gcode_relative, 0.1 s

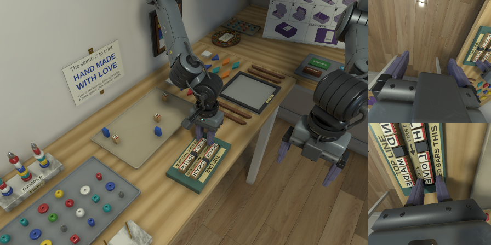R 258 -65 40, 0 1 -100, 8 -100 -1, 30. L 330 240 216, 0 0 -100, 0 -100 0, 94. Base. Camera 778 247 725, -56 -43 -71, -60 80 -1

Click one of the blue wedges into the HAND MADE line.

T1 G91 G1 X0.0 Y-0.7 Z5.3 A-0.1 B0.2 C-1.5 S29.8
